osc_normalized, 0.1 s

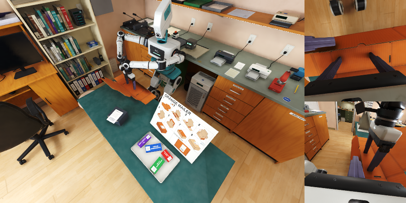R 460 -52 59, 11 90 -43, 99 -11 3, 0. L 536 1 15, 1 0 -100, 3 100 0, 110. Base. Camera 1071 856 920, -45 -46 -77, -70 72 -2

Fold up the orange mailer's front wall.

[0.010, -0.001, -0.005, 0.000, 0.000, 0.000, 1.00, 0.000, 0.000, 0.000, 0.000, 0.000, 0.000, -0.72, 0.000, 0.000, 0.000]
